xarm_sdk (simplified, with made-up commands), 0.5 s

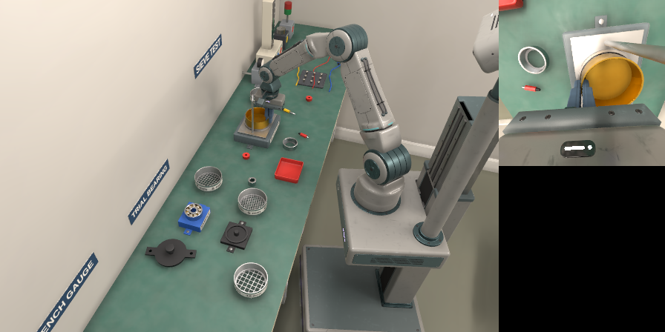R 427 -381 881, 0 0 -100, 96 -28 0, 3. Base. Camera 430 909 1927, 4 -70 -71, -100 -5 -1
arm.set_servo_cartesian([426.6, -380.6, 880.7, 179.9, 0.1, 73.5])
arm.set_gripper_position(22)
base.move(0.0, 0.0, 0.0)

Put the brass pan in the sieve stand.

arm.set_servo_cartesian([426.6, -379.9, 872.8, 179.6, 0.1, 73.5])
arm.set_gripper_position(3)
base.move(0.2, 0.0, 0.0)
